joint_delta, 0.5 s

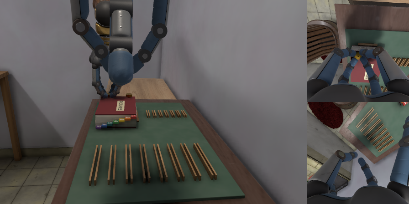R joints 59 105 -100 116 99 -74 54, 610 -290 1158, 0 0 -100, 100 0 0, 9, tips 0 -14 179, 146 0 157, 0 14 179, -146 0 158. L joints 45 93 -120 119 77 -63 -57, 553 195 955, -1 0 -100, 67 74 0, 18, tips 0 19 178, 18 -4 177, -5 -18 178, -19 4 178. Torso joints 460. Base. Camera 613 -627 1217, 13 93 -34, 99 -12 5

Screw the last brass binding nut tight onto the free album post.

R499497496500496502501501t500500500i500500500m500500500r500500500 L503500512500507490561513t500508500i509501500m501492500r492499500 T504 B500500500
